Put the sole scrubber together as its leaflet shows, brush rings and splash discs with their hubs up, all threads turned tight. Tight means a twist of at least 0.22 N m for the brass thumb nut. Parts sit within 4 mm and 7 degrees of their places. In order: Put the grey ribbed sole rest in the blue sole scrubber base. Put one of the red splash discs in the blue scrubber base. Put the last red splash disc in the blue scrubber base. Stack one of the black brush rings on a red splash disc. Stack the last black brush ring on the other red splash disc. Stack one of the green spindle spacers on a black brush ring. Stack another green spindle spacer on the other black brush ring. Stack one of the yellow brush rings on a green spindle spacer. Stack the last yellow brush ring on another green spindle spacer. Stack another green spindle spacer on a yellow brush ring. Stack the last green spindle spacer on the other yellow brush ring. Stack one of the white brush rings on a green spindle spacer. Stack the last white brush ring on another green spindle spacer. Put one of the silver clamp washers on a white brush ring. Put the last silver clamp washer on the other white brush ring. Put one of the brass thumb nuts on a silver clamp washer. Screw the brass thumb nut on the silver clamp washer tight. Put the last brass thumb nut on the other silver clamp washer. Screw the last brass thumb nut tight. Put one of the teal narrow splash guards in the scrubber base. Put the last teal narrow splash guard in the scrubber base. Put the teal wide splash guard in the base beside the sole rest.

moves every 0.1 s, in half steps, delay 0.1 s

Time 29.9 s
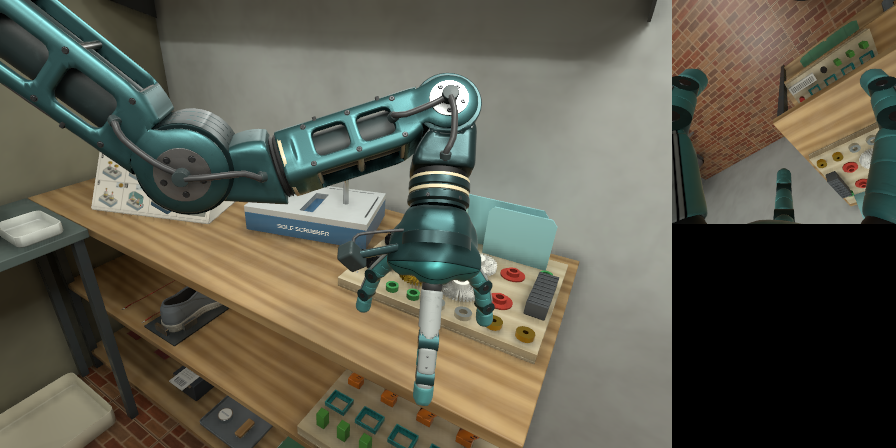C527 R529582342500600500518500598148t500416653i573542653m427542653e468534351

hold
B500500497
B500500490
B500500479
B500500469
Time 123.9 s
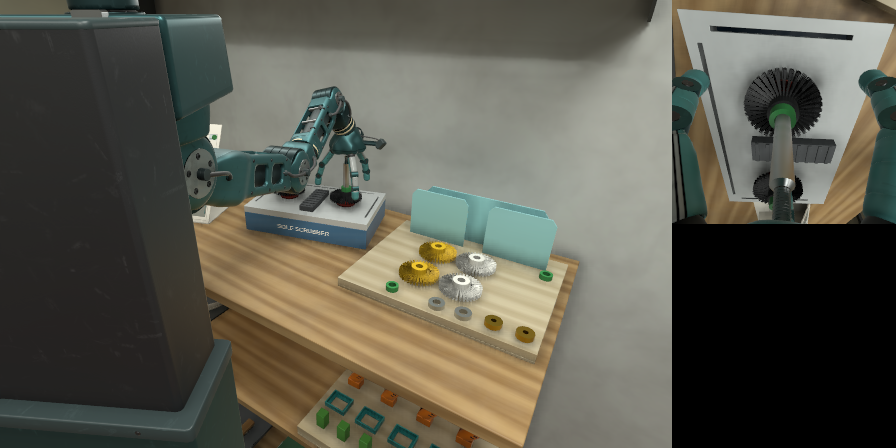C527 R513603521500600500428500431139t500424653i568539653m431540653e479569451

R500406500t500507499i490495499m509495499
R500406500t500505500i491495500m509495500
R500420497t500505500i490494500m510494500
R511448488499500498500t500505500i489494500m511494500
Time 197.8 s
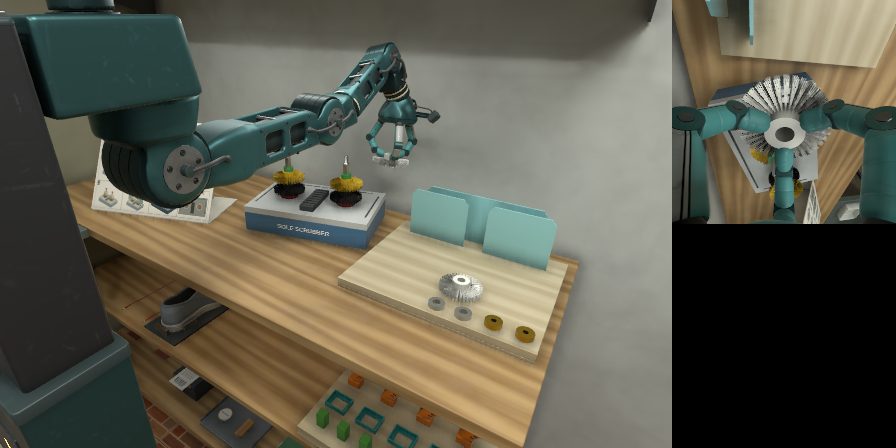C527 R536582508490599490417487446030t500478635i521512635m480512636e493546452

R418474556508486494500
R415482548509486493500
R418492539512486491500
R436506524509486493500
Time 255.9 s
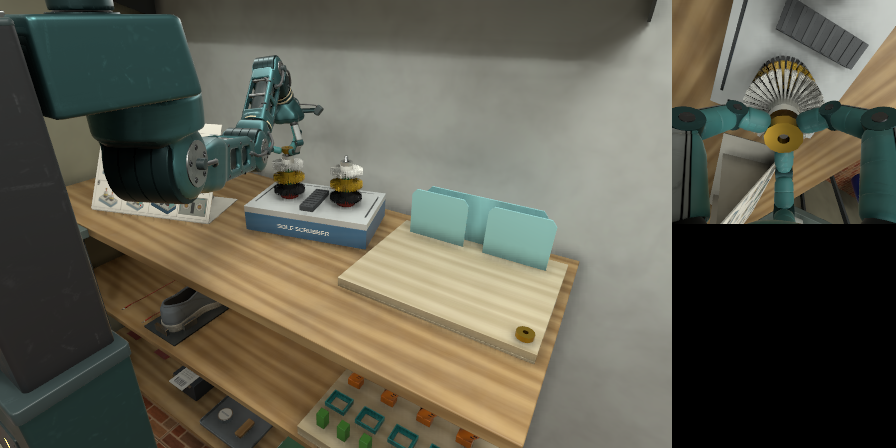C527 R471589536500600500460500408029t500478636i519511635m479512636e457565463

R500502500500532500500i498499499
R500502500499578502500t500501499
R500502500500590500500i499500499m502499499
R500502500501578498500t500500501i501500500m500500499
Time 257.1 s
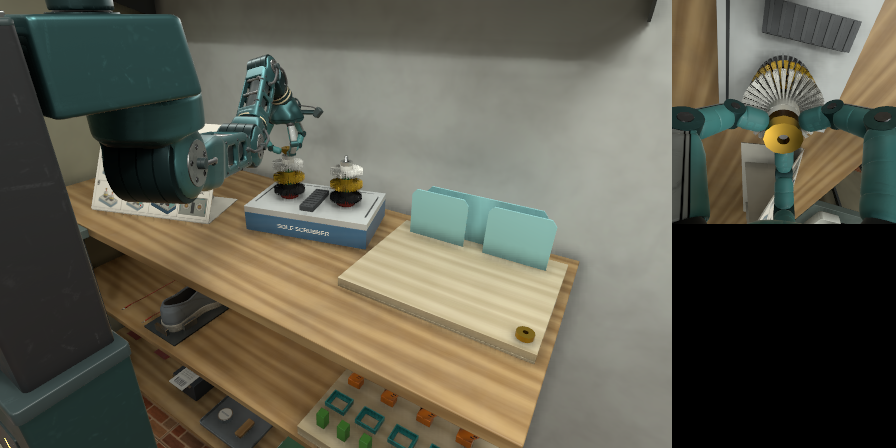C527 R471590536500600500450500414032t500476636i520512636m478513636e456564463

R500500500500570500500t500501500
R497500501500582500500t500501500
R498498499500572500500t500500499i501500500m500500499
R500498500500562500500t500498500i502501500m499501500
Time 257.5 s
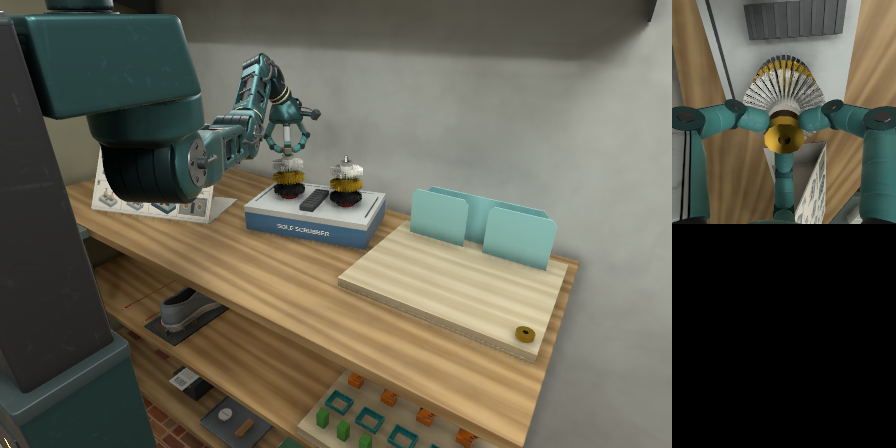C527 R471590536499600500413500451032t500476636i521512636m479512637e452555465

R502500501500518500500t500497500m498501500
R500500500501464498500t500498500m498501500
R501500498501436498500t500501500i499499500m501499500
R501500498500418500500
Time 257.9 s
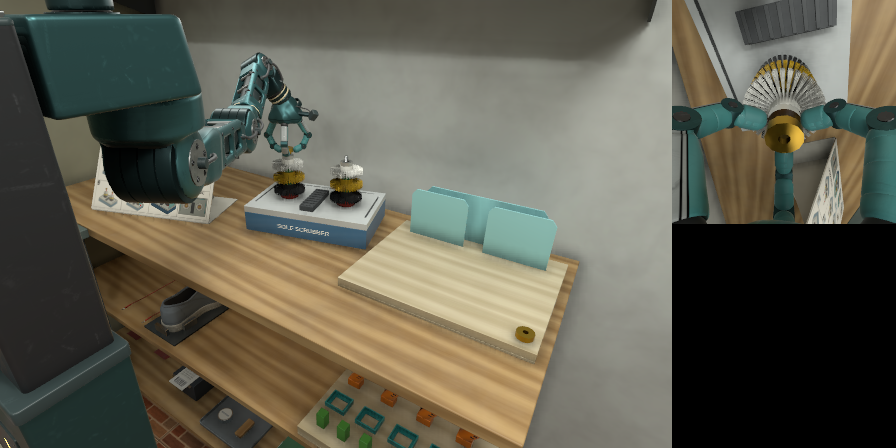C527 R471590536500600500421500439036t500474636i522513636m477513636e452559464

R502500501499404502500t500505498i494497497m506496497
R502500501500458500500t500503500i498499500m502499500
R502500501500544500500t500502499i497498499m502499499
R500500500500584500500t500499500i499500499
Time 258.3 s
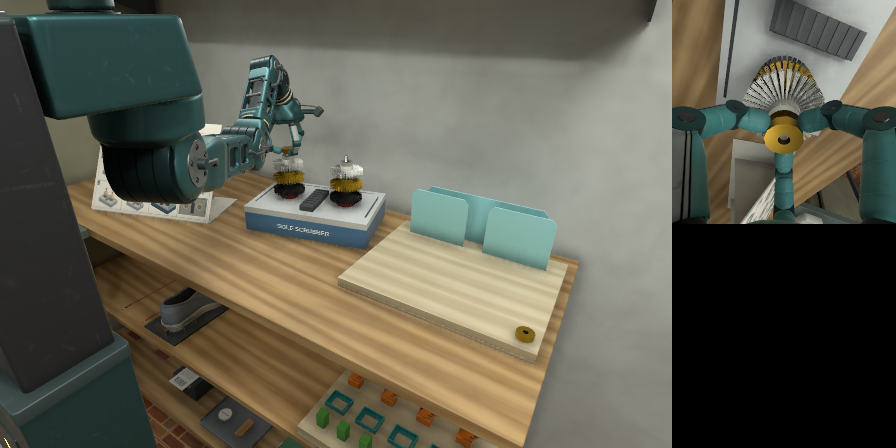C527 R471590536500600500437500423030t500477636i520512636m479512636e454562464

R500498500500578500500t500498500i501501500m500500499
R498498499500568500500t500496501i503502500m498501500
R500498500501544498500i503502501
R500500500501490498500m498501501
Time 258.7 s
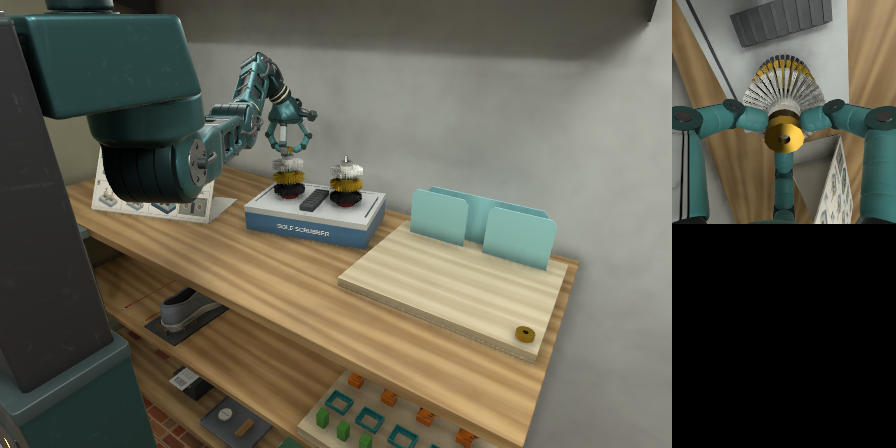C527 R471590536500600500408500462035t500474636i522513636m478513636e451551466

R500500500500446500500
R501502498500426500500t500504500i496498500m503498500
R503500499500410500500t500504499i497498499m503498499
R502500501500424500500t500501500i499500500m501500500
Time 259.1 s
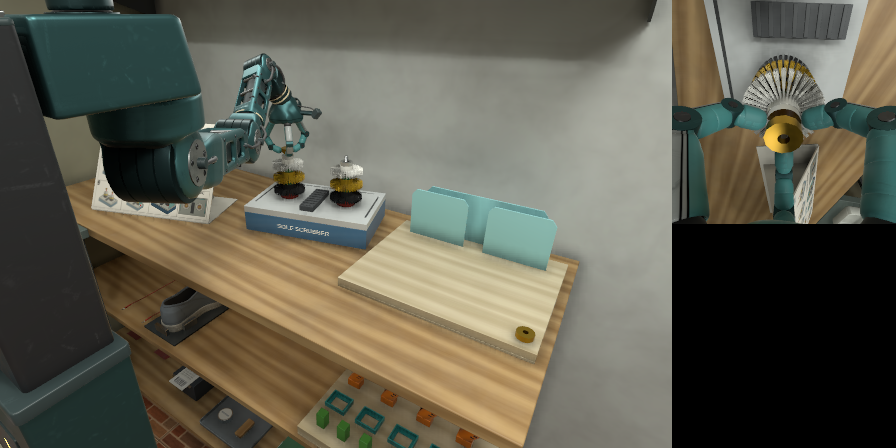C527 R471590535500600500440500420032t500476637i521512637m479512636e455563463

R502500501500502500500t500501499i498499499m501499499
R500500500500570500500m502499499
R498498499500584500500t500501500i499500500m501499500
R500498500500572500500t500499500i501501500m499500500
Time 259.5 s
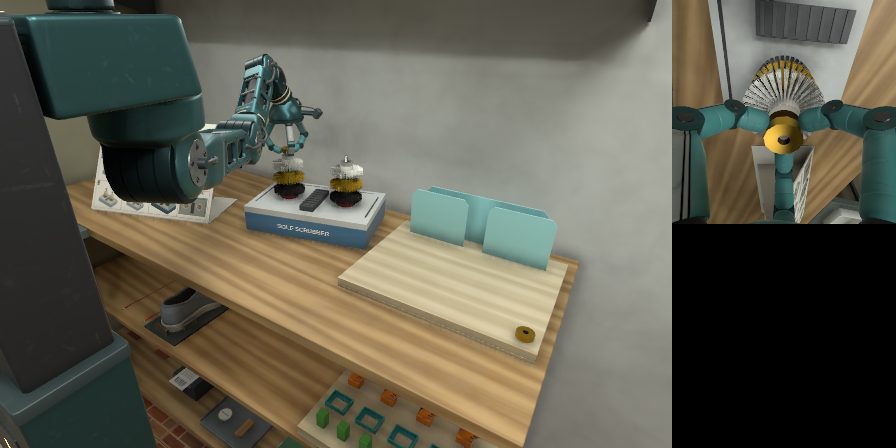C527 R471590535500600500420500440031t500476636i520512636m479512636e453558465

R500500500500562500500t500498500i502501500
R500500500501518498500t500497500i502501500m498501500
R500498500501464498500t500498500
R500502500500434500500t500502500i499500500m501499500
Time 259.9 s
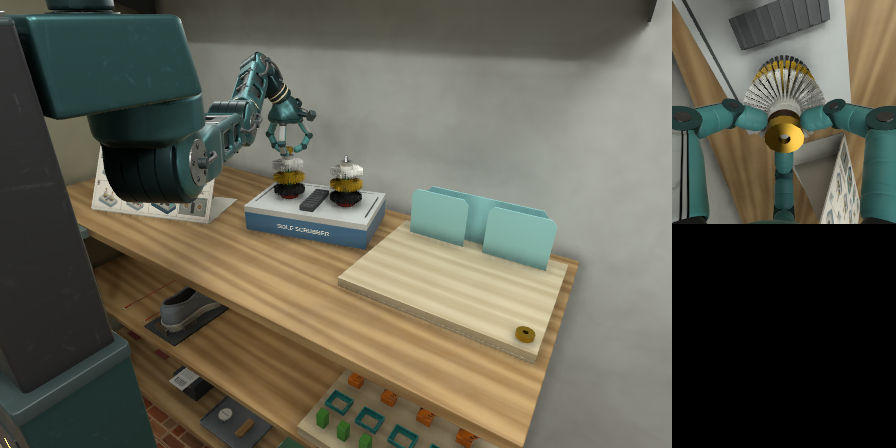C527 R471590536500600500413500450036t500474636i522513636m477513636e452555465

R502502501500418500500t500502500
R503500499500404500500t500505498i494497497m506497497
R501498498500458500500t500502500i498499500m502499500
R500500500499546502500t500501500i498499499m503499499
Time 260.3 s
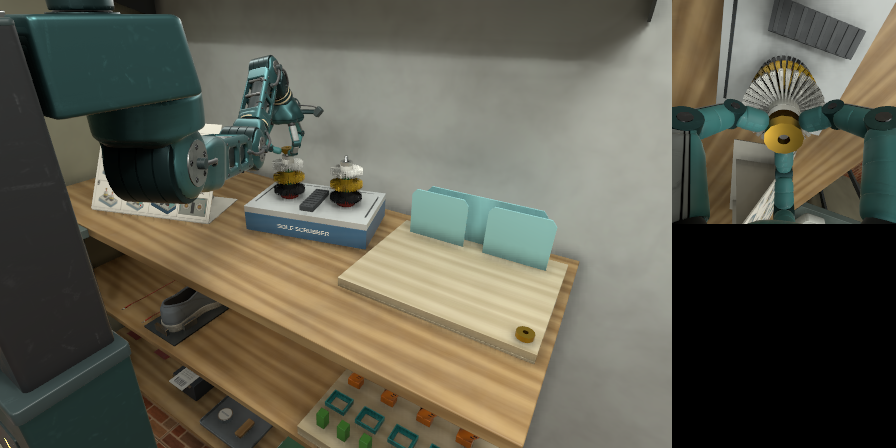C527 R471590536500600500449500414030t500477636i520511635m479512636e455564463

R500500500499584502500m502499499
R500498500501578498500t500498500i502501500m500500499
R500498500501568498500t500497500i503502501m498501500
R502498501500542500500t500497501i503502501
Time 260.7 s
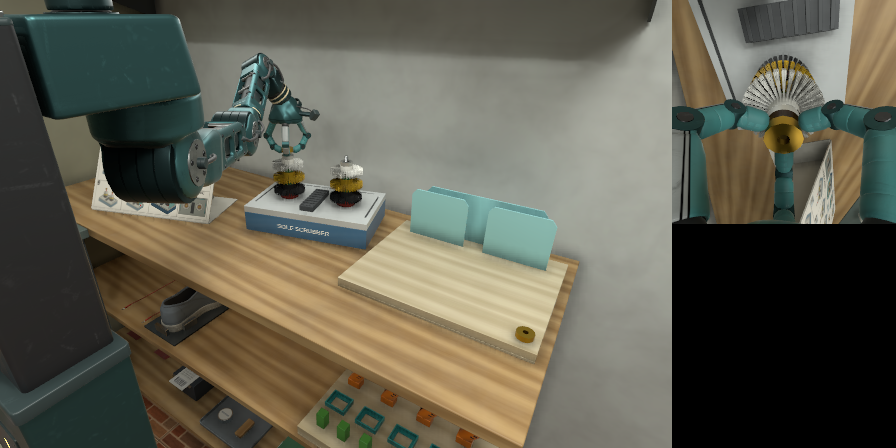C527 R471590536500600500410500456033t500475636i521512636m479512636e451553465

R500500500500490500500m498501501
R500500500500446500500t500499500
R500502500500426500500t500504500i496498500m503498500
R502500501500410500500t500504499i497498499m503498499
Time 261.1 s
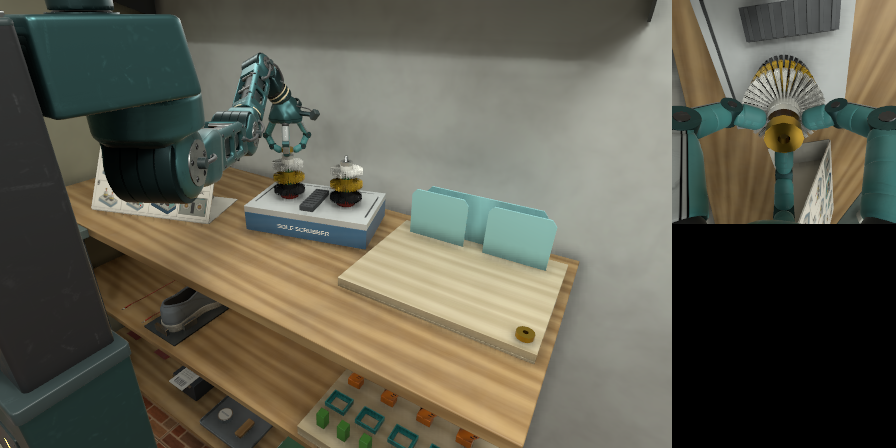C527 R471590536500600500426500433036t500474637i523513637m477513637e453560464

R501500498500424500500t500501500i499500500m501500500
R501500498502502501500t500500499i498499499m501499499
R500500500502570501500t500501499m502499499
R499498502500582500500t500501500i499500500m501499500
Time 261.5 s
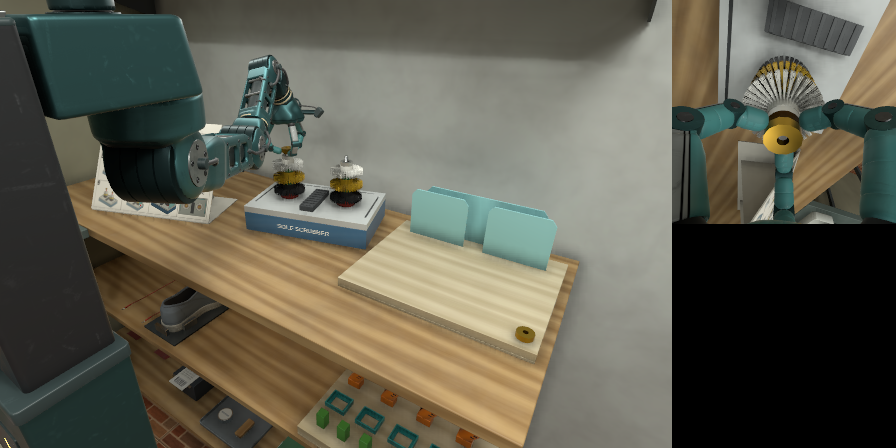C527 R471590535500600500430500429032t500476636i520512636m478513636e454561464

R500498500500572500500t500500501i501501500m499500500
R500500500500562500500t500498501i502501500
R500500500501518498500t500498500i502501500m498501500
R500498500501464498500
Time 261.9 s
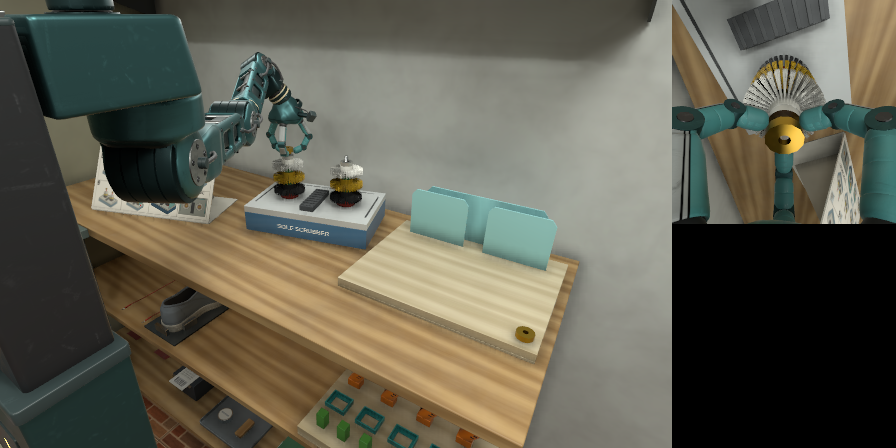C527 R471590536500600501408500460034t500475637i522513636m478513636e451552465

R500502500498436499500t500502500i499500500m501499500
R502500501500418500500t500502499
R503500499500404500500t500505498i494497497m506497497
R501500498500458500500t500502500i498499500m502499500
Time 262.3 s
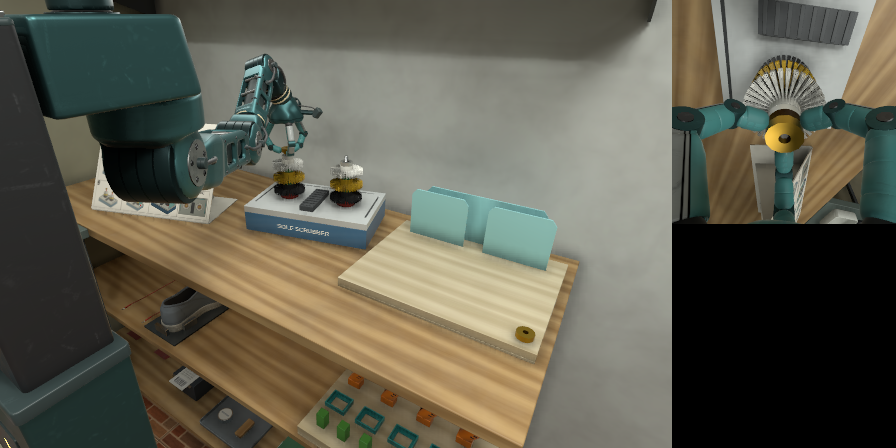C527 R471590536500600500447500415031t500476636i521512636m479512636e455564463

R500500500499544502500t500501499i498499499m502499499
R498500499499584502500
R500498500501578498500t500498500i502501500m500500499
R500498500501568498500t500496501i503502501m498501500
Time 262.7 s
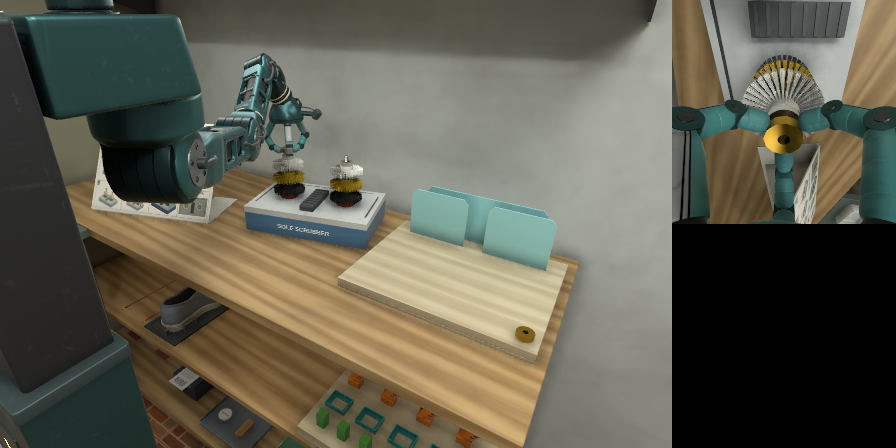C527 R471590536500600500416499445031t500476636i520512636m479512636e452557465

R502498501500544500500i503502501
R500500500500490500500m498501501
R500500500501446498500
R501502498500426500500t500505500i496498500m503498500
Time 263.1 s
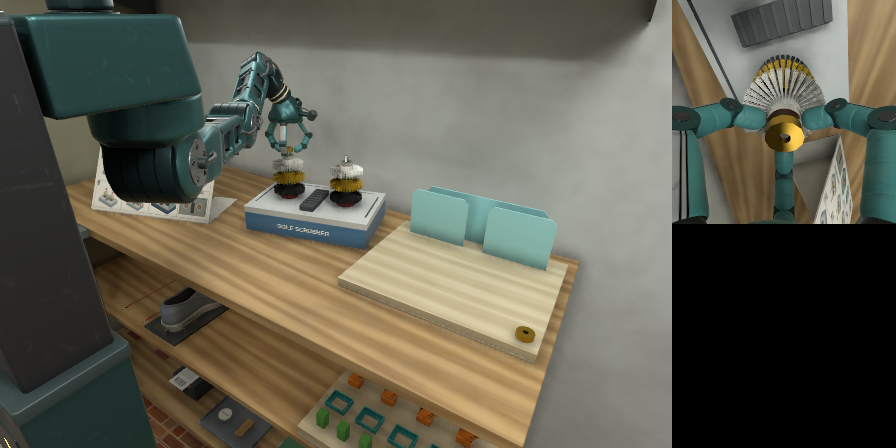C527 R471590536500600500417500445037t500473637i523513637m477513636e452557465

R503500499500410500500t500504499i497498499m503498499
R502500501500424500500t500501500i499500500m501500500
R500500500500502500500t500501499i499499499m501499499
R500500500502570501500i498499499m502499499
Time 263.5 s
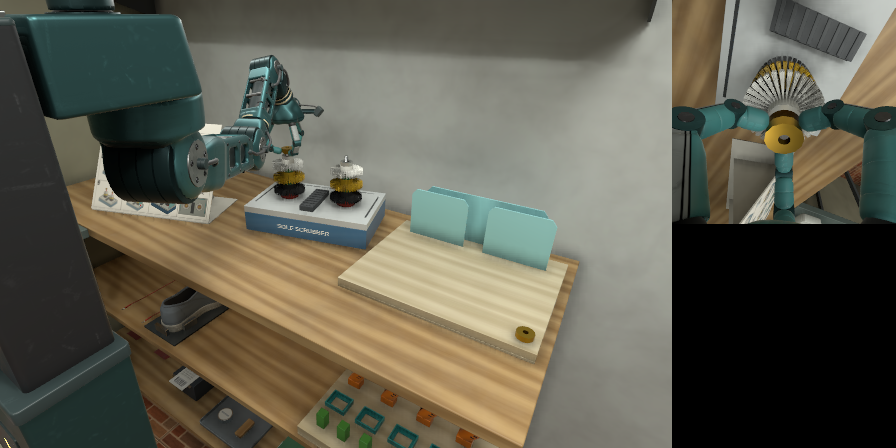C527 R471590535500600500443500418033t500476636i521512636m478513636e455563463

R498500499502582501500t500501500i499500500m501499500
R500500500500572500500t500499500i501501500m499500500
R502498501498562499500t500498500i502501500
R502498501500518500500t500497500i502501500m498501500
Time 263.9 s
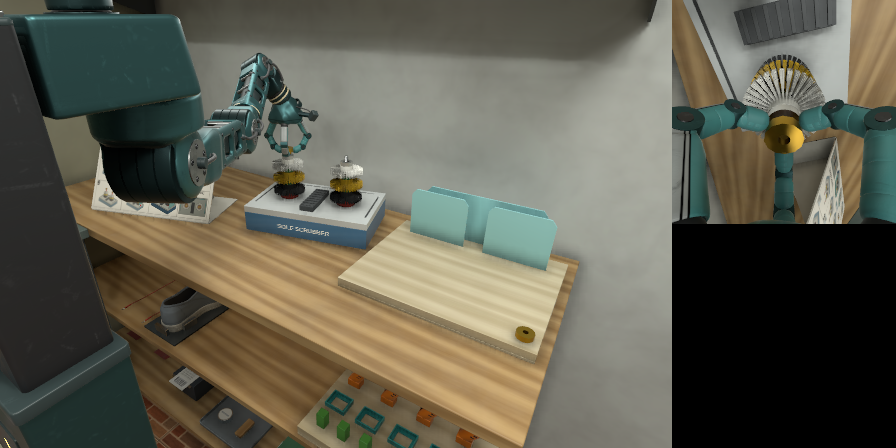C527 R471590536500600500408499461033t500475636i521512636m478513636e451551466

R500498500500464500500t500498500
R498502499500434500500t500502500i499500500m501500500
R500500500500418500500t500502500
R503500499500404500500t500505498i494497497m506497497
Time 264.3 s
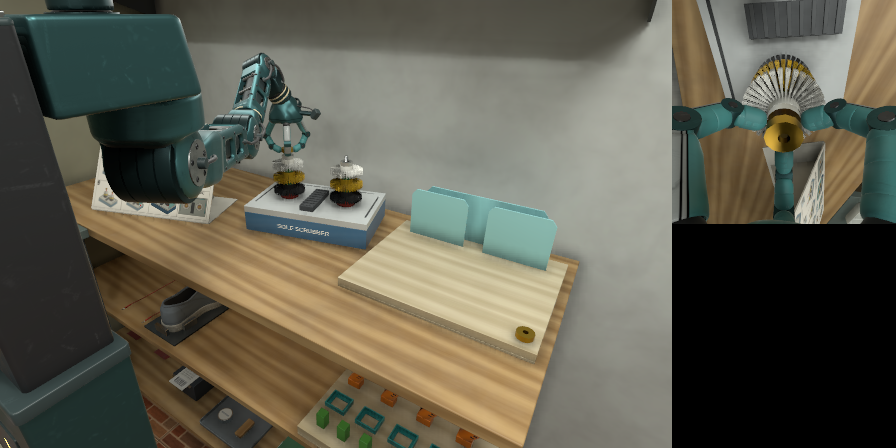C527 R471590536500600500432500427034t500475636i522513636m478513636e454561464

R503500499502458501500t500502500i498499500m502499500
R500500500502546501500t500502499i498499499m503498499
R498500499500584500500t500500499m502499499
R500500500501578498500t500498500i501501500m500500499
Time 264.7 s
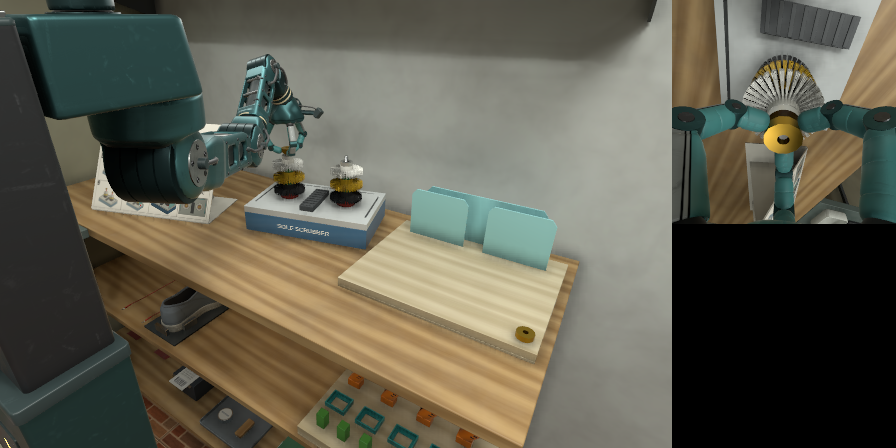C527 R471590536499600500424500435030t500477636i520511635m479512636e453560464

R502500501500568500500t500497501i503502501m498501500
R502498501500542500500t500497501i504502501m497502501
R500498500498490499500
R498500499498446499500
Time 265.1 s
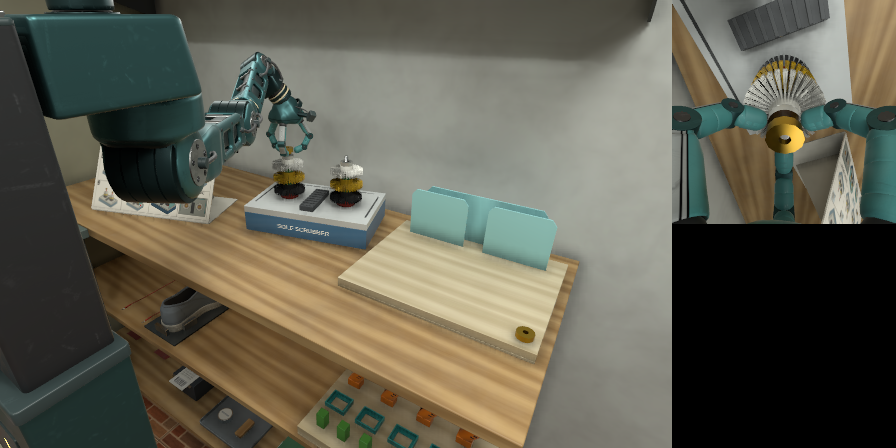C527 R471590536500600500410500456037t500473636i523513636m477513636e451553465

R500502500500426500500t500504500i497498500m503498500
R503500499502410501500t500504499i497498499m503498499
R503500499502410501500t500502500i499500500m501500500
R502500501500446500500i499500500m501500500
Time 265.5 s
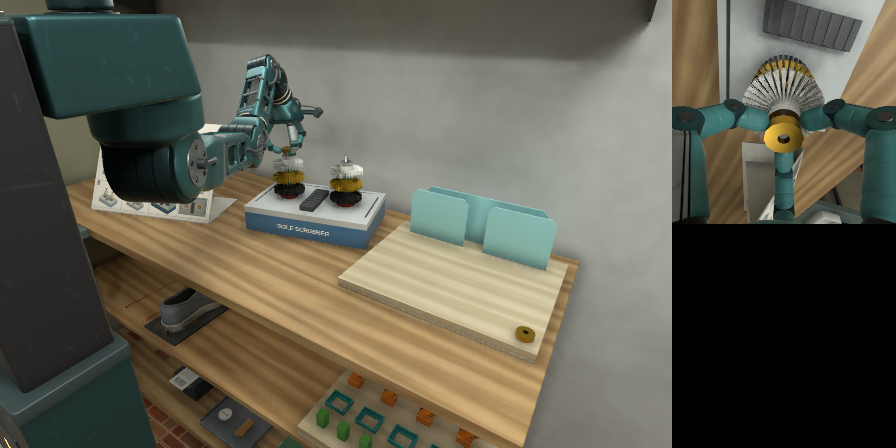C527 R471590536500600500453500411032t500476636i521512636m479512636e456565463

R500500500500482500500t500504498i495497497m506497497
Rt500508496i489494494m512493493
Rt500509494i487493492m514492491
Rt500504498i494496497m507496496
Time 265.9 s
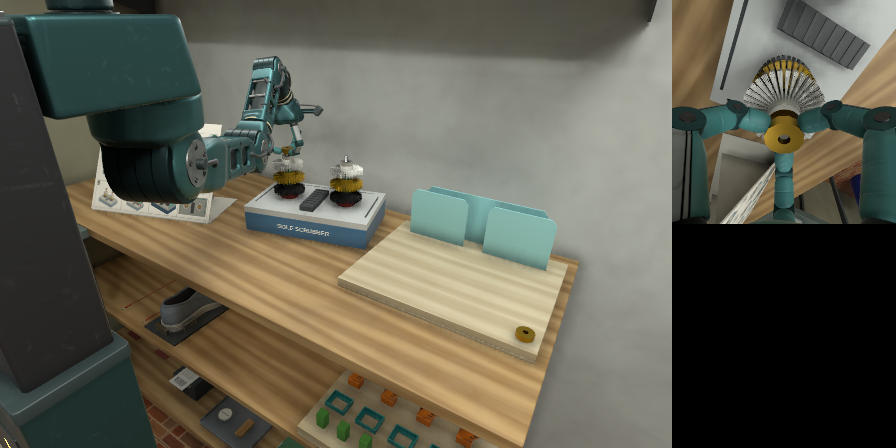C527 R471590536500600500461500408027t500479635i519511635m480511635e457565463

Rt500502499i495497498m506497497
R501500498500514500500i496498498m505497497
R501500498500556500500t500502499m505497497
R500500500500588500500t500501499i498499499m503498498
R500500500500586500500t500501500i499500500m501499500
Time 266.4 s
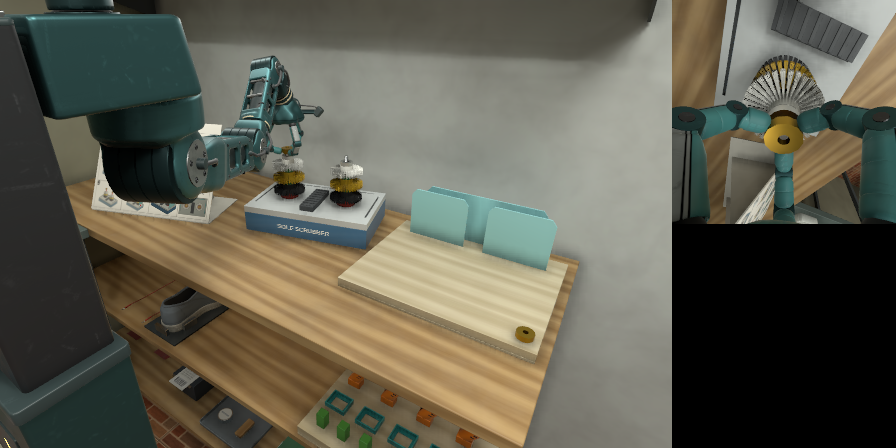C527 R471590536500600500437500422029t500478635i519511635m480512636e454561464

R500500500500572500500t500499500i501500500m499500500
R500500500500562500500t500499500
R500500500500518500500t500498500i502501500m498501500
R500500500500464500500t500497500
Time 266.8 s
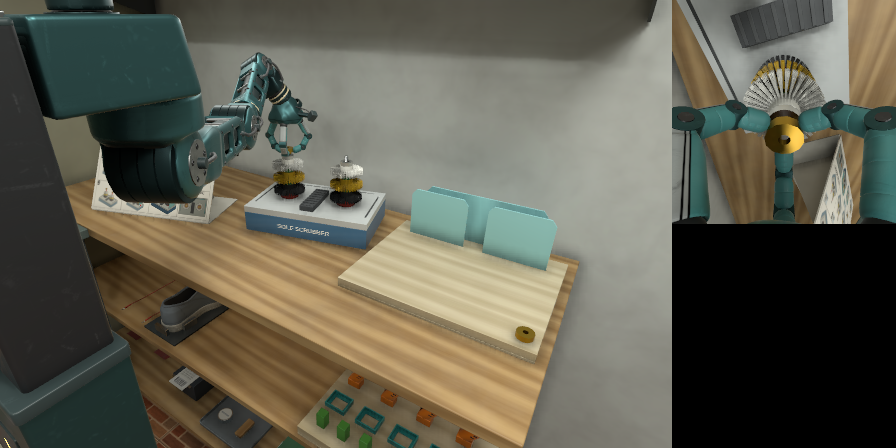C527 R471590535499600500407500462032t500477636i521512636m478512636e451552465

R500502500500434500500t500501501i501501501m501500500
R500500500500416500500t500501500i499500500
R502500501500404500500t500506498i494496497m507496496
R500500500500460500500t500509495i489493493m511493493
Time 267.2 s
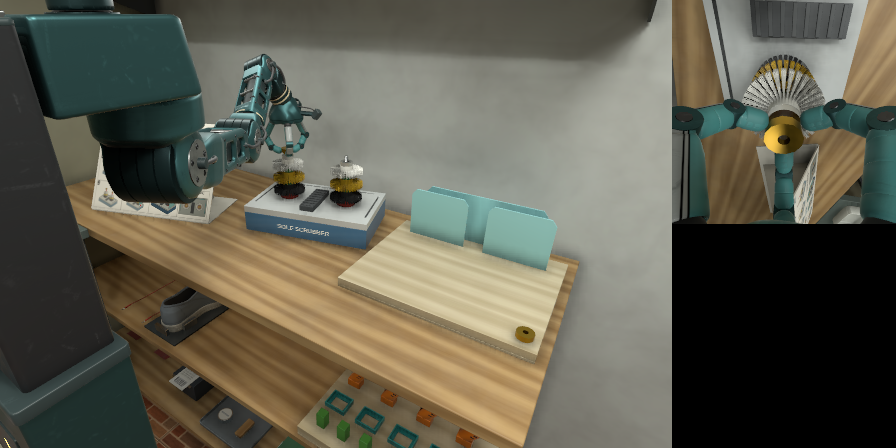C527 R471590536500600500440499420032t500476636i522512636m479512636e455564463

R501500498500546500500t500509495i488493493m512493493
R501498498500582500500t500502499i496498498m505497498
R500498500501578498500t500498501i502501501m499501501
R500498500501570498500t500496501i503502501m498501501
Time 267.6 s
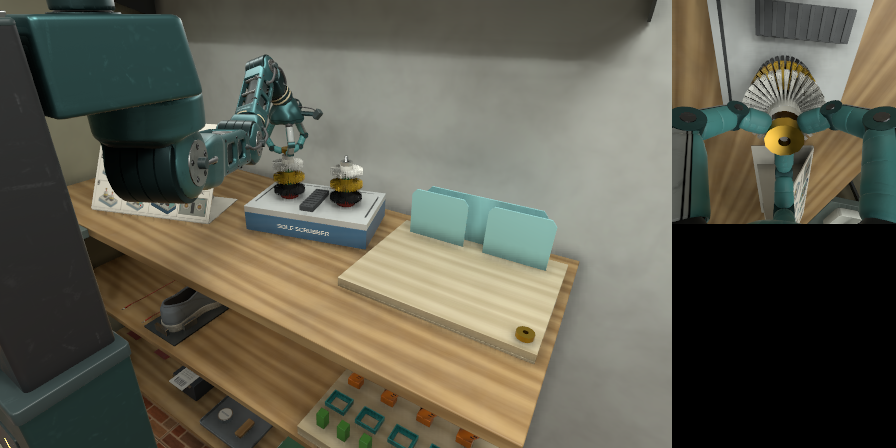C527 R471590536499600500420499440028t500478635i520511635m480512635e452557465

R500498500500544500500t500496501i503502501m497502501
R500500500500490500500i502501500m498501500
R500500500500446500500t500499500
R501502498500426500500t500503500i497498501m503498500
